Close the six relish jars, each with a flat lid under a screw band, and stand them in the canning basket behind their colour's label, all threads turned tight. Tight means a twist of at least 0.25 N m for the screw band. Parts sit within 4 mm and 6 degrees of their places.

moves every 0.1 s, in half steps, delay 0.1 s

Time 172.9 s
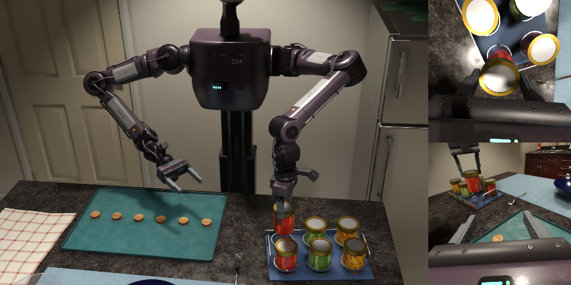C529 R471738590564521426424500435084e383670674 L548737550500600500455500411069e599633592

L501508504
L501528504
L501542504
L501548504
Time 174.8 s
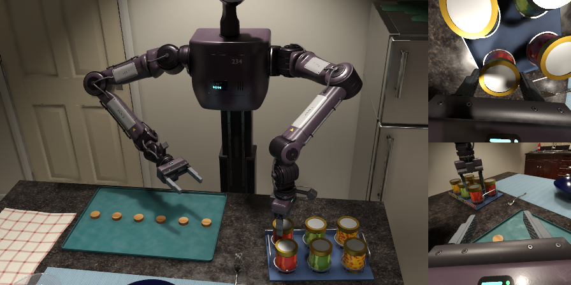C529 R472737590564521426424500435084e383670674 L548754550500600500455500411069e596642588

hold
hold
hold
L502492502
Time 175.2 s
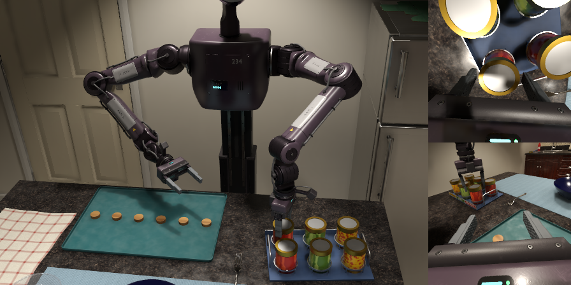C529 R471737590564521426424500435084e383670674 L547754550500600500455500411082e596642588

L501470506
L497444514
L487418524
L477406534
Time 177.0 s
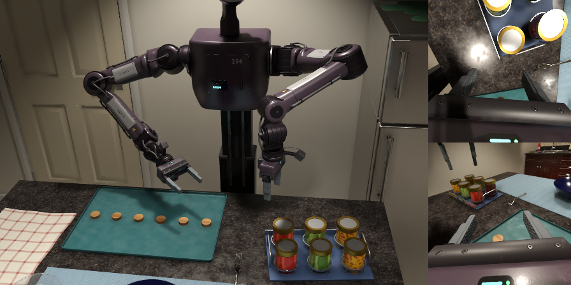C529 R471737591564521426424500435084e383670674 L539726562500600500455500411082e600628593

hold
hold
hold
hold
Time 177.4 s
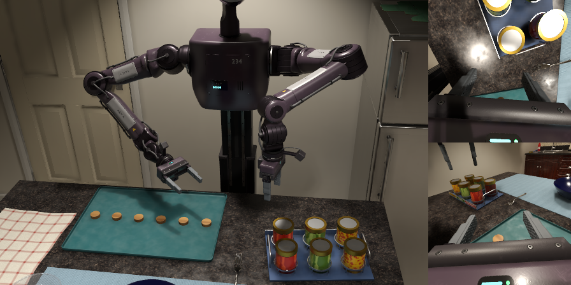C529 R471737591564521426424500435084e383670674 L539726562500600500455500411082e600628593

hold
hold
hold
hold
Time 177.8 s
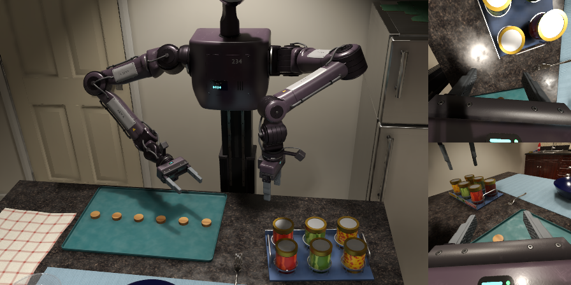C529 R471737591564521426424500435084e383670674 L539726562500600500455500411082e600628593

done
